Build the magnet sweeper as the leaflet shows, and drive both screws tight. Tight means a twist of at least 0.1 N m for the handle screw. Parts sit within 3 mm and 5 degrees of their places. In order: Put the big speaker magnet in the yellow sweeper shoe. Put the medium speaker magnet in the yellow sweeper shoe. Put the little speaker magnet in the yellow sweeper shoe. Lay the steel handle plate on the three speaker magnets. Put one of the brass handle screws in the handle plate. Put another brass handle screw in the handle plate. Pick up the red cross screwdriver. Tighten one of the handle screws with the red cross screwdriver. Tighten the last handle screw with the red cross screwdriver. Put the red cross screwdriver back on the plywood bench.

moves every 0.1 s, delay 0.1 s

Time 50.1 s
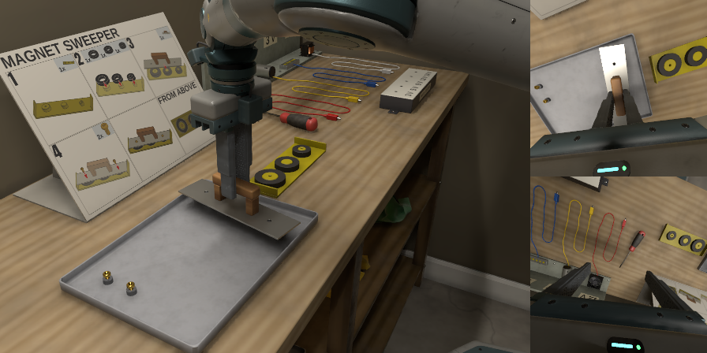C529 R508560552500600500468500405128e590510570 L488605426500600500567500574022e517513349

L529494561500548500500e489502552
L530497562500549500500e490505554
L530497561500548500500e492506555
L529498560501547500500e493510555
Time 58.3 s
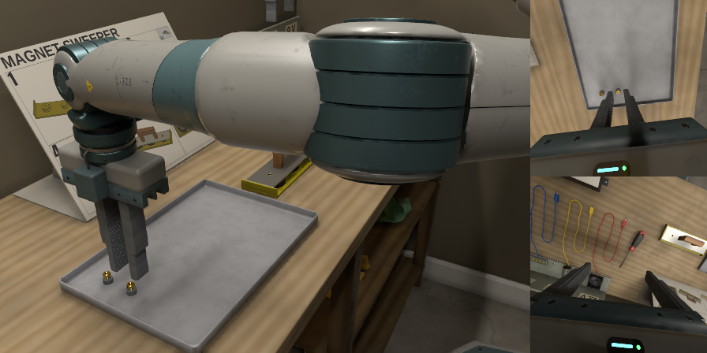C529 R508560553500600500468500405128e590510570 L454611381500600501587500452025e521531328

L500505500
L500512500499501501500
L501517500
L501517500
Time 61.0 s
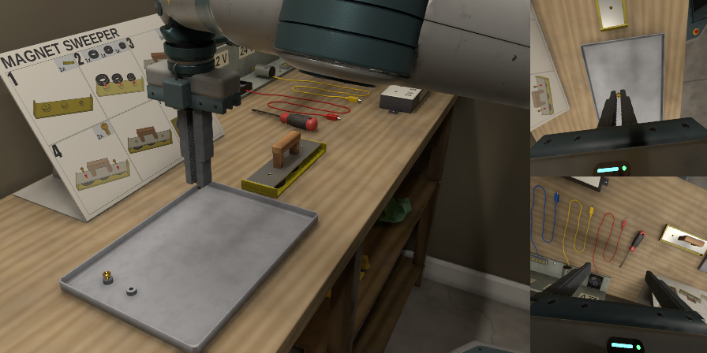C529 R508560553500600500468500405128e590510570 L476596419499600499587500451010e516518344

L546500575e490491559
L546499575
L546499574
L546499574e497495567
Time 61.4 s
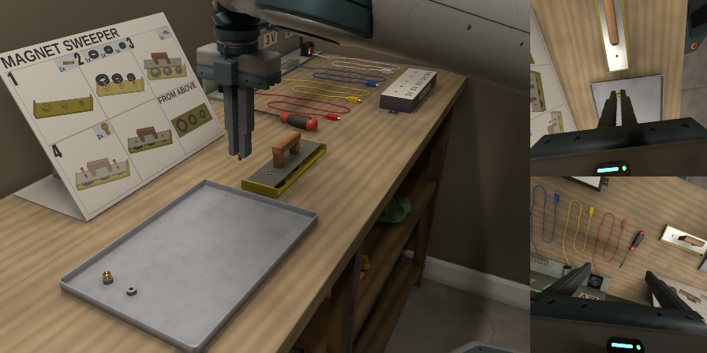C529 R508560553500600500468500405128e590510570 L490596444499600499587500451010e513515363

L545499574e500496570
L545499574e504497572
L544502571e507500571
L542506567e509505567
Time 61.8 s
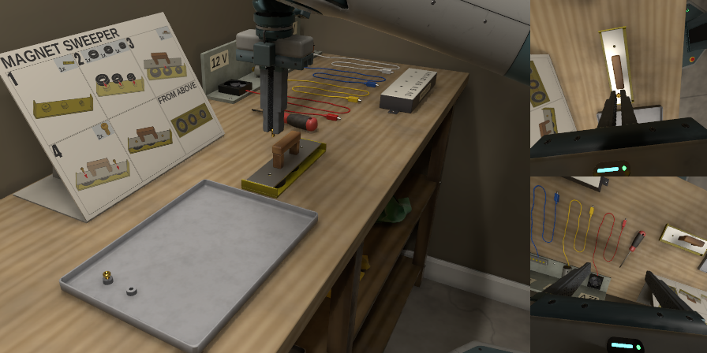C529 R508560553500600500468500405128e590510570 L505596468500600499587500451010e513513385

L535511555e509507557
L525515540e506512542
L516516523501499500500e503512526
L508514511
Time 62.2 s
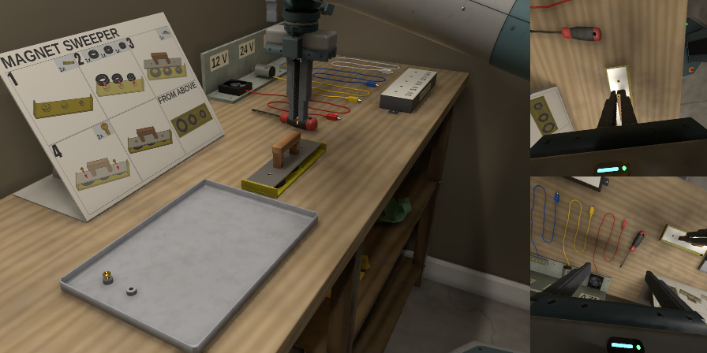C529 R508560553500600500468500405128e590510570 L516599488500600499587500451010e516514404

L504510504
L502506501
hold
L501501499
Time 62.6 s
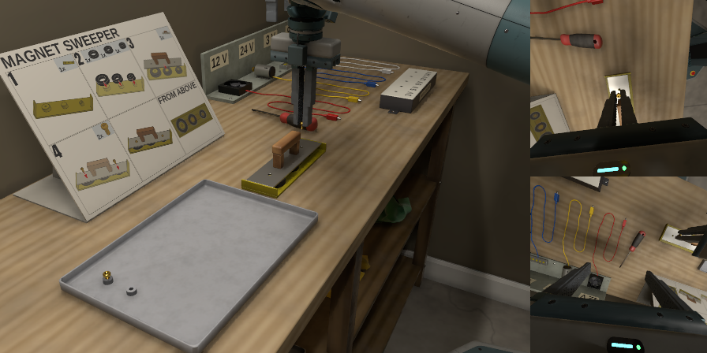C529 R508560553500600500468500405128e590510570 L518603491500600500588500452010e516516408

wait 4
L501499499
L501499498
hold
L500499498
L500499498
hold
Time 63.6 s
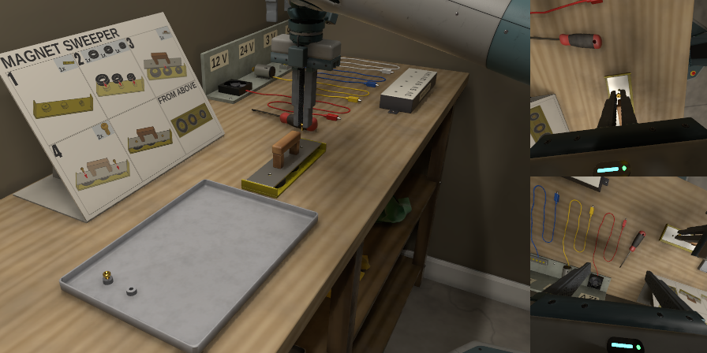C529 R508560553500600500468500405128e590510570 L518604491500600500588500452010e516517408

hold
L501503498
L500507498
L500511498
L500512498
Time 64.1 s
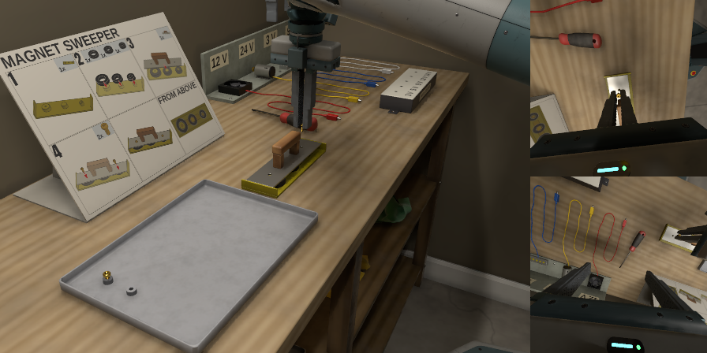C529 R508560553500600500468500405128e590510570 L518605490500600500588500452010e516517408

L500510498
L500506498
hold
hold
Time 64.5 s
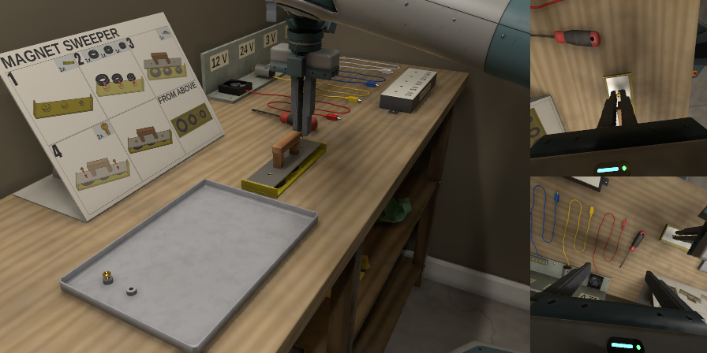C529 R508560553500600500468500405128e590510570 L518608490500600500588500452010e515519408

hold
L501500499
L501502498
L501504498500500499500
L501506497
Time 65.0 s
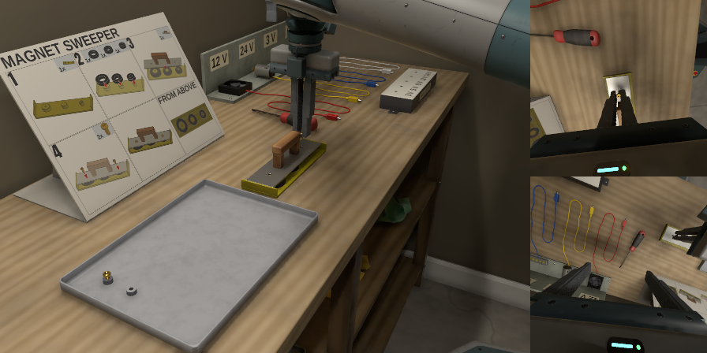C529 R508560553500600500468500405128e590510570 L518609490500600500588500452010e515520408

L501506498
L501507498
L501507498
L501507499
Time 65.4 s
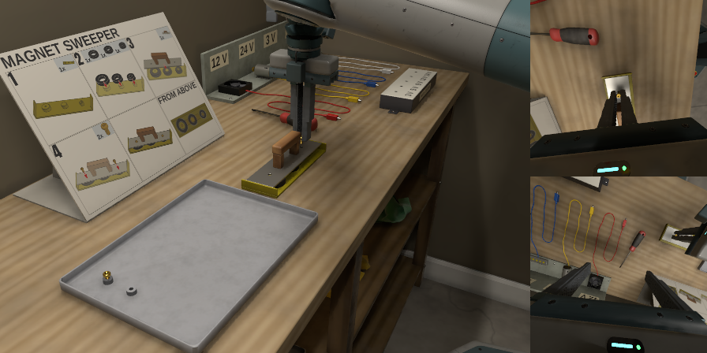C529 R508560553500600500468500405128e590510570 L518611490501600500588499452010e514521407

L501506499e500502502
L501506499e500502502
L501506499
L501505499
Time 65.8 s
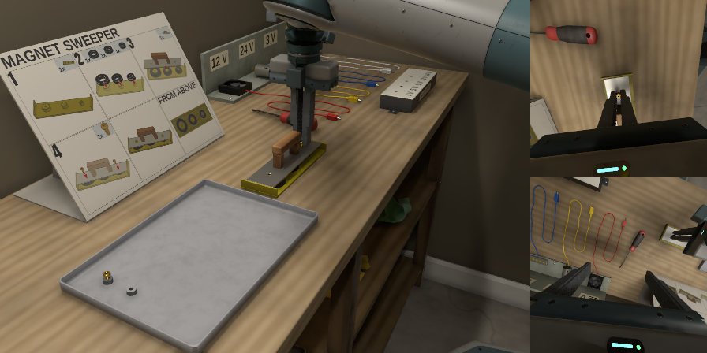C529 R508560553500600500468500405128e590510570 L518614490501600500588499452010e514522408

hold
L501499499
L500499499
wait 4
L500499499501500500511
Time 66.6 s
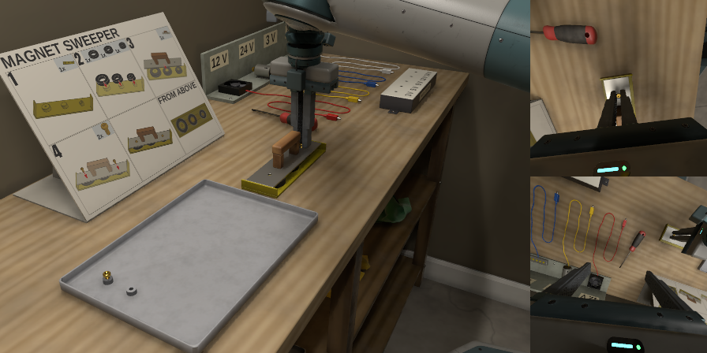C529 R508560553500600500468500405128e590510570 L518615490501600500588499452010e514523408

hold
hold
hold
hold
L501494498
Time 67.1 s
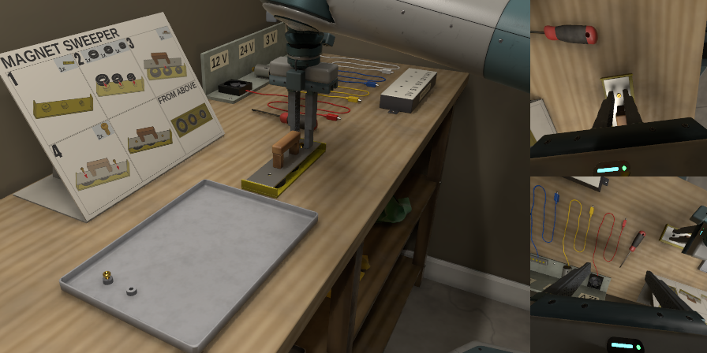C529 R508560553500600500468500405128e590510570 L518615490501600500588499452021e514523408

L501488498
L500472498
L500456498
L493451489e504475488
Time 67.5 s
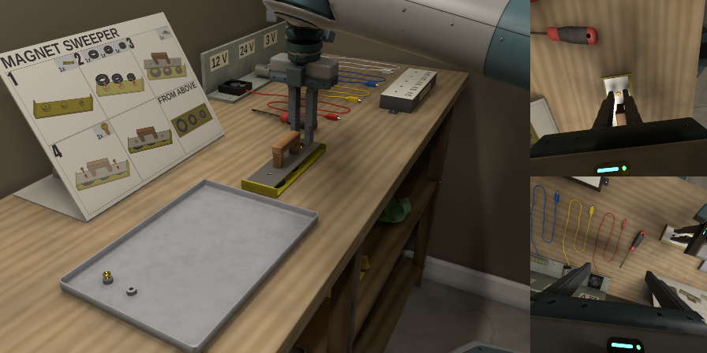C529 R508560553500600500468500405128e590510570 L518612490501600500587499452021e514521407

L485458476
L473471459
L463483445500500500503
L456491435e491502441
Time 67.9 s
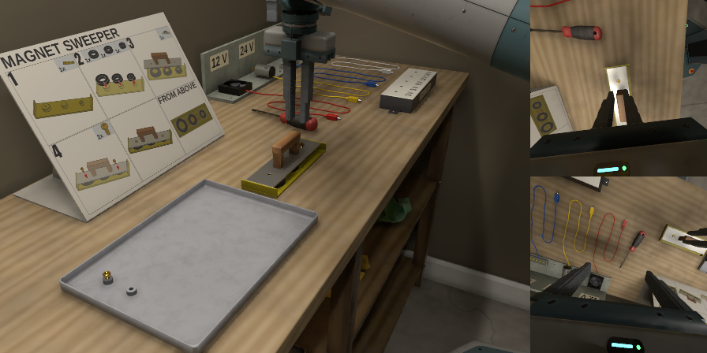C529 R508560553500600500468500405128e590510570 L514598484500600501588500452021e515514399

L453496431e493504439
L452498430e496506440
L452499430e498508442
L452499430e500510444
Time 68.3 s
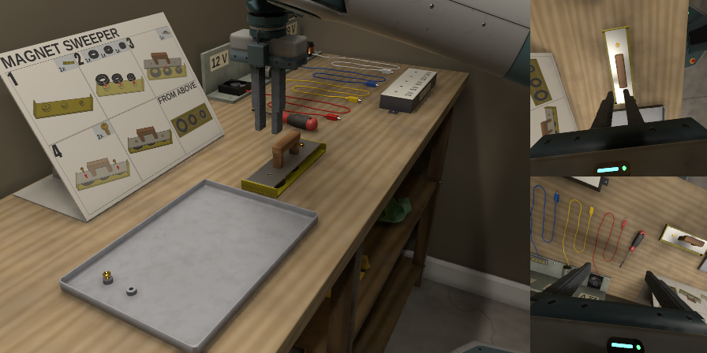C529 R508560553500600500468500405128e590510570 L499596463501600501588500452024e512514379

L452499430e502511448
L452499430e504511451
L452500430e505512455
L452500430e506512459
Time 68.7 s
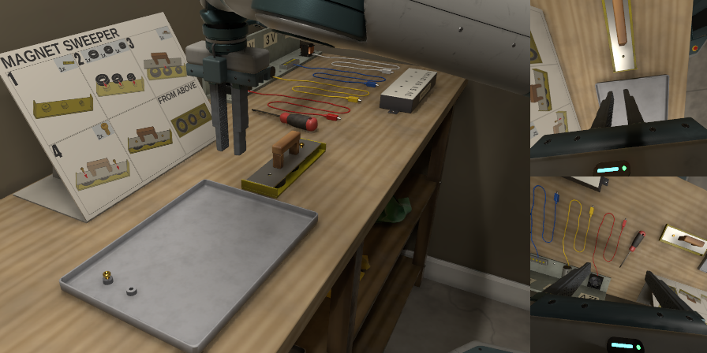C529 R508560553500600500468500405128e590510570 L483596440501600501587500452024e513517361

L452500430e506512464
L452499430e506512469
L452499430500501501500e505511474
L452501431
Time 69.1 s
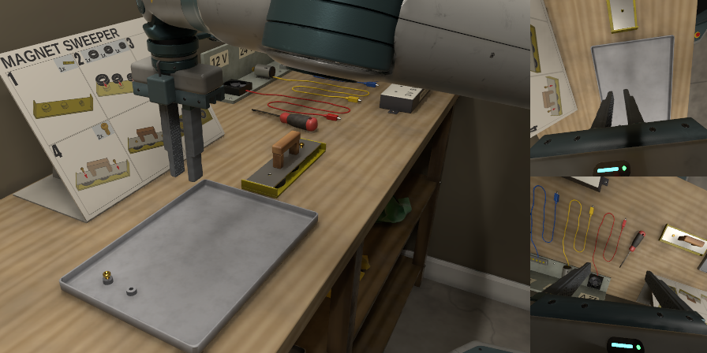C529 R508560553500600500468500405128e590510570 L466596418501600501587500452024e515520347

L453504431
L458513439
L466523450
L477531465e496519500
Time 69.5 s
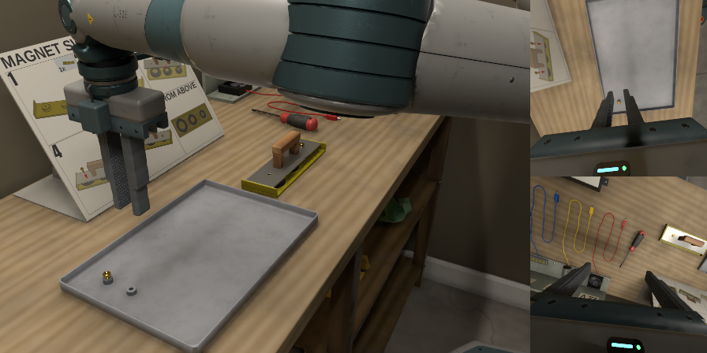C529 R508560553500600500468500405128e590510570 L451597396501600502587500451024e516525340

L486533479
L493527490
L498518495
L500509498
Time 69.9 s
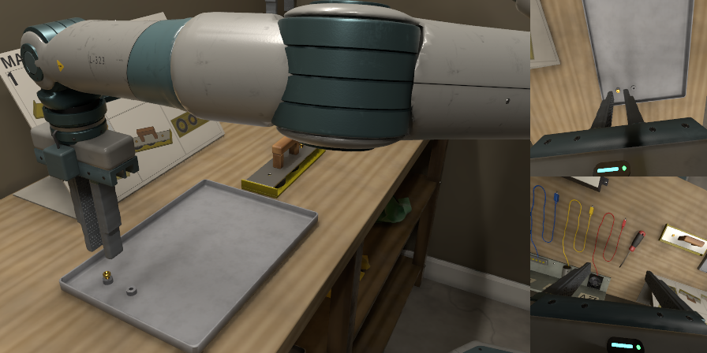C529 R508560552500600500468500405128e590510570 L444608386501600501587500451024e515531339

hold
hold
hold
hold
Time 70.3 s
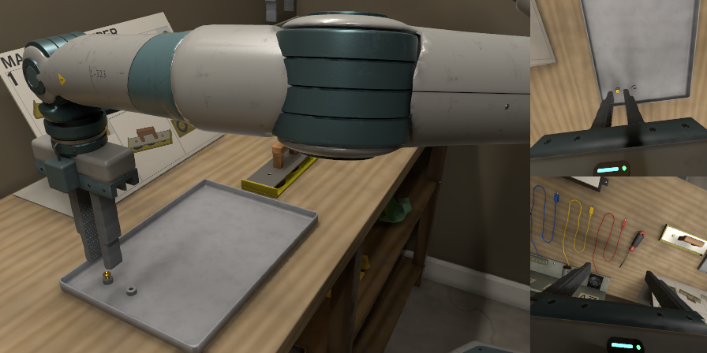C529 R508560553500600500468500405128e590510570 L444610386500600501587500451024e515532339

hold
L501499501
L502499502
hold
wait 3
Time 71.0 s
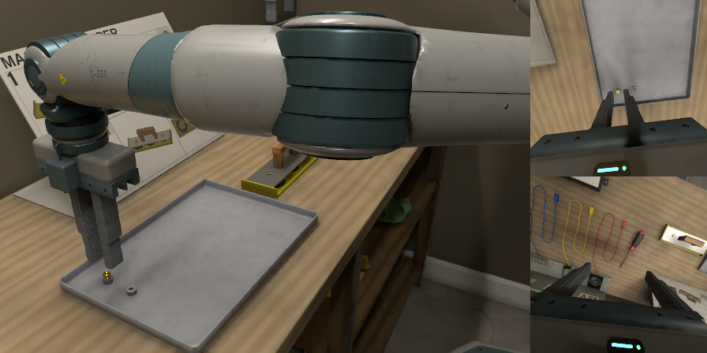C529 R508560553500600500468500405128e590510570 L444610386500600501587500451024e515532339

L500501500499499501500
L500504501
L500512501
L500518500
L500517500
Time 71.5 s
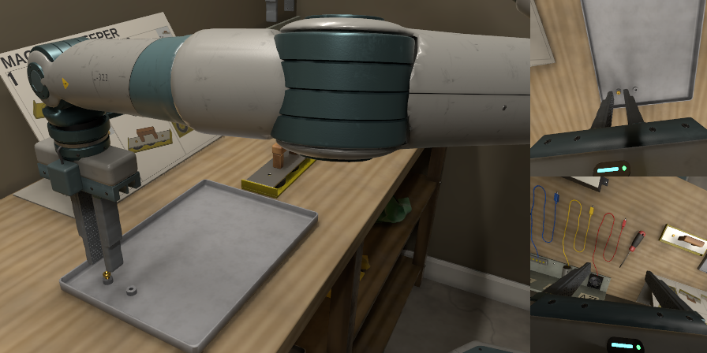C529 R508560553500600500468500405128e590510570 L444614387500600500587500452024e515534339

L501511500
L501505500
L502502500
hold
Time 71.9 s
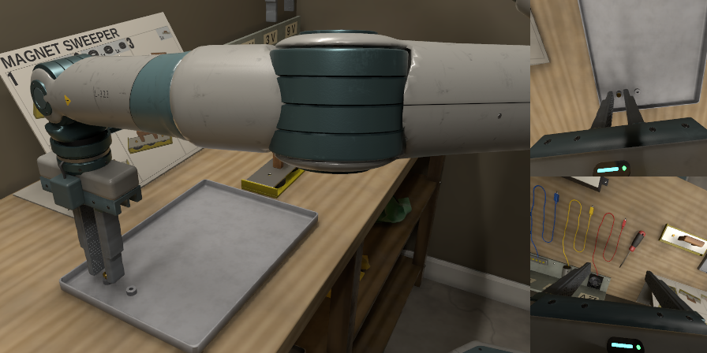C529 R508560552500600500468500405128e590510570 L444617387500600500587500452024e515535339

hold
L501499500
hold
hold
L501499500500500500476
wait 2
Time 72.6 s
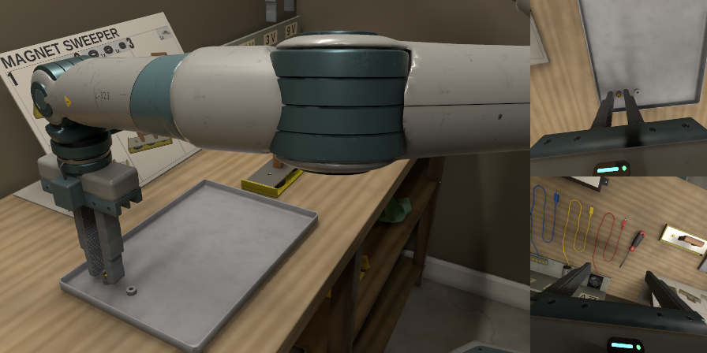C529 R508560553500600500468500405128e590510570 L444617386500600500587500452010e515536339

hold
L501495500
L501489500
L503475503
L506457506e501479505
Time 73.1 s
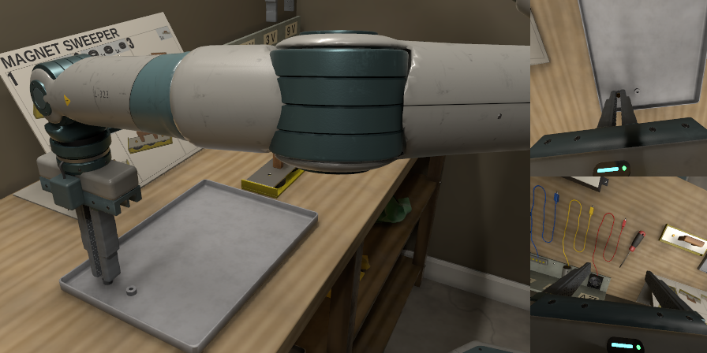C529 R508560553500600500468500405128e590510570 L444616387500600500587500452010e515535339

L513448515e502471507
L522448526e502471508
L533461539e501478509
L541475551e499483513
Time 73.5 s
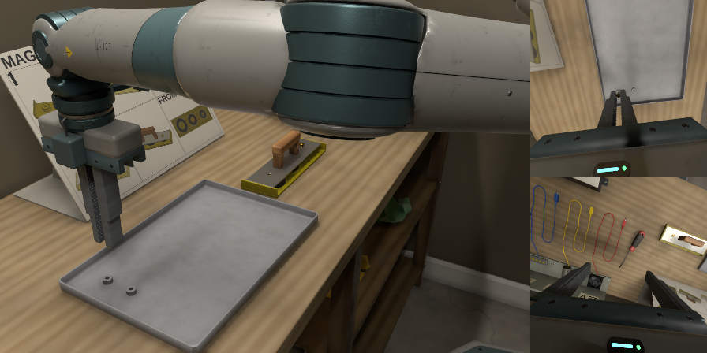C529 R508560552500600500468500405128e590510570 L447602391499600500588501452010e516527339

L547487559e497487517
L551495563e495489522
L552497564e493490527
L553499564500500499500e492492532
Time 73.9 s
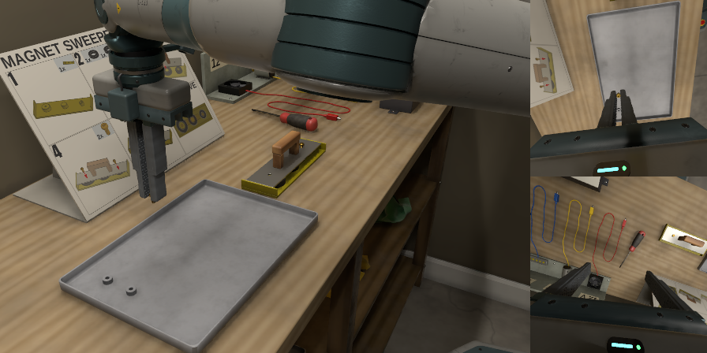C529 R508560553500600500468500405128e590510570 L460596408499600500588501452010e516521343

L553499565e492492536
L553499565e492492541
L553499565e493492544
L553499565e494491548
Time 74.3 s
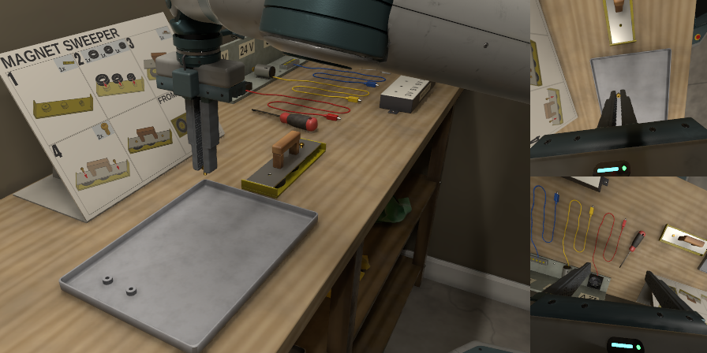C529 R508560553500600500468500405128e590510570 L477596430499600499588500452010e514518353

L551502562e495493549
L547506557
L539512547
L528516534
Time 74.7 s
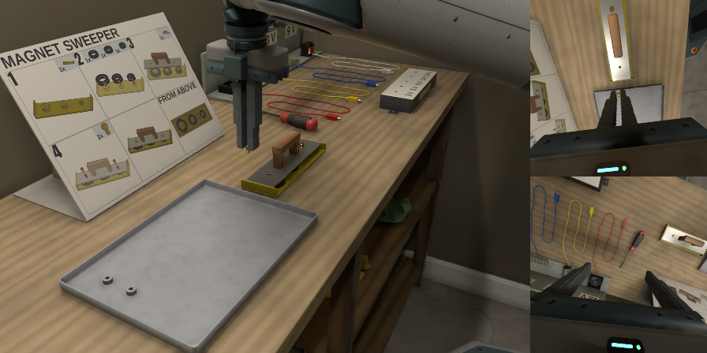C529 R508560553500600500468500405128e590510570 L493597450499600499588500452010e512515369

L517516520
L509514510
L505510503
L502506501
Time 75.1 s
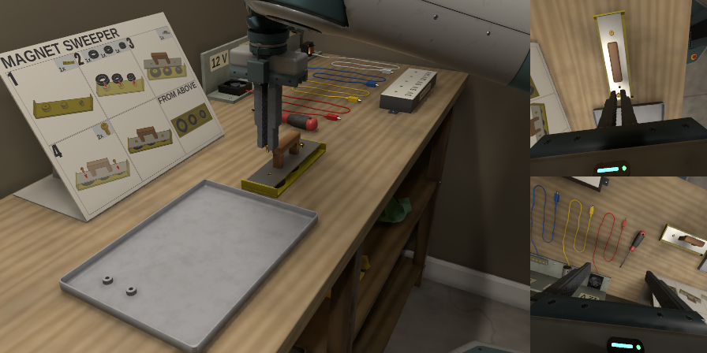C529 R508560553500600500468500405128e590510570 L500602459500600499588500452010e511517377

hold
L501501499
hold
hold
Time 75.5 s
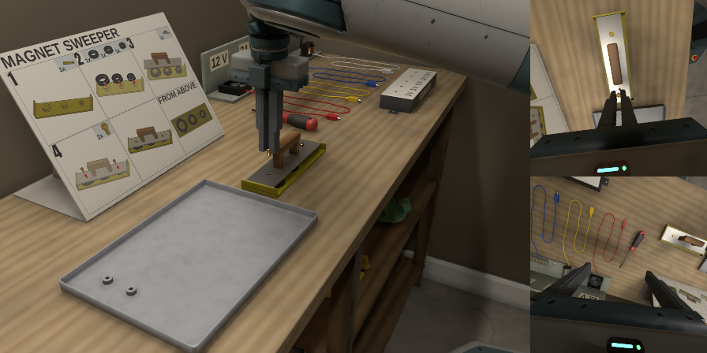C529 R508560553500600500468500405128e590510570 L501604460500600500588500452010e511518377

hold
hold
hold
L500499498
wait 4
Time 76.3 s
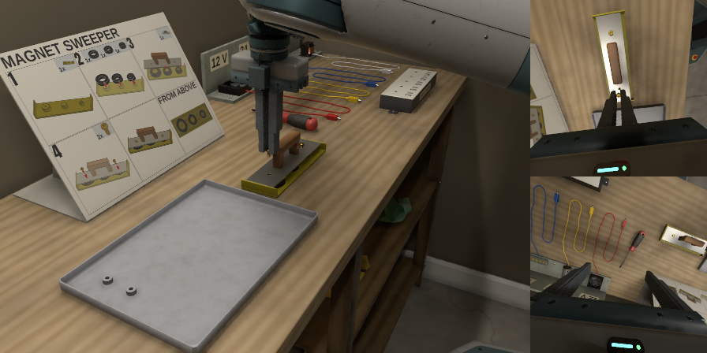C529 R508560553500600500468500405128e590510570 L501604459500600500588500452010e511518377

L501503498
L501507498
L501511498
L501512498e498507502
L501510498e498506502
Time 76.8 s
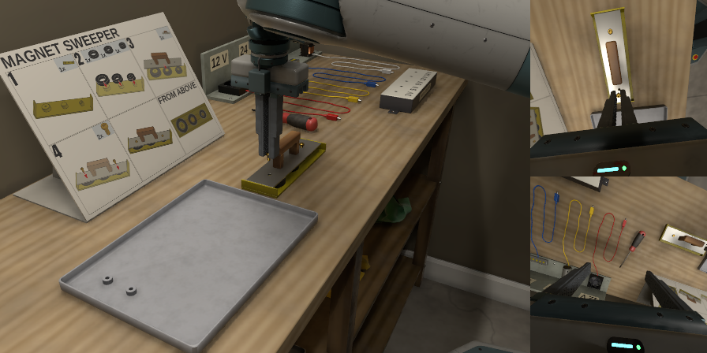C529 R508560553500600500468500405128e590510570 L501606459500600499587500452010e511519377

L501507499e499504501
Le499503501
hold
hold
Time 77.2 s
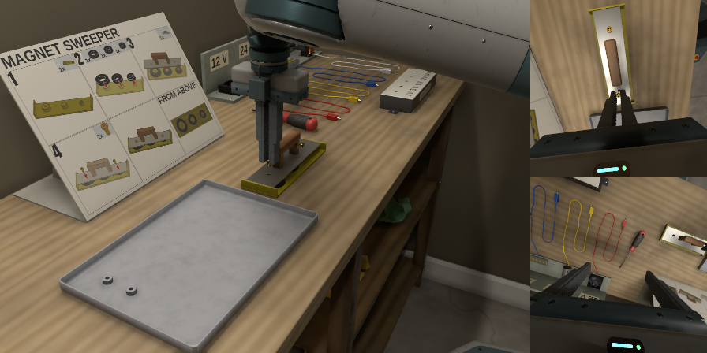C529 R508560553500600500468500405128e590510570 L501609459500600500588500452010e510520377

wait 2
L501500499
L501503499
L501505498
L501506498501500499500
L501506499
